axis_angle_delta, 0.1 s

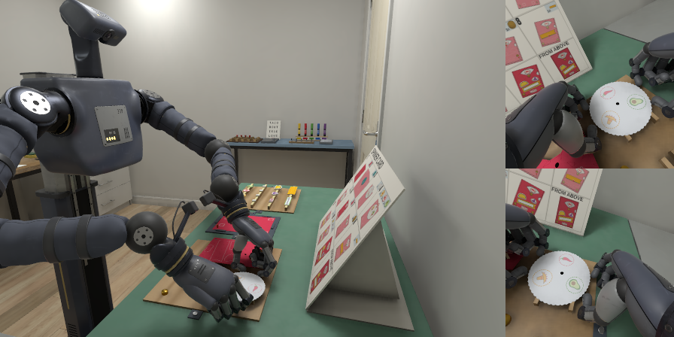R 589 -267 6, 8 34 -94, 99 -13 4, 18, tips 17 24 106, 17 70 107, 7 44 75, -10 40 66, -21 39 60. L 602 -160 5, 0 -34 -94, -99 13 -4, 17, tips 17 -24 106, 17 -69 108, 6 -43 74, -10 -40 66, -21 -39 60. Camera 798 -727 412, -31 92 -24, 95 31 -2

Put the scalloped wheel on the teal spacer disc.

right position: 0.0 0.3 0.0; gripper: 1.7; thumb: 0.0 0.0 0.0; index: -0.1 0.0 0.0; middle: 0.0 0.0 0.0; ring: 0.0 0.0 0.0; little: 0.0 0.0 0.0
left position: 0.0 -0.3 0.1; gripper: 1.7; thumb: 0.0 0.0 0.0; index: 0.0 0.0 0.0; middle: 0.0 0.1 0.0; ring: 0.0 0.0 0.0; little: 0.0 0.0 0.0
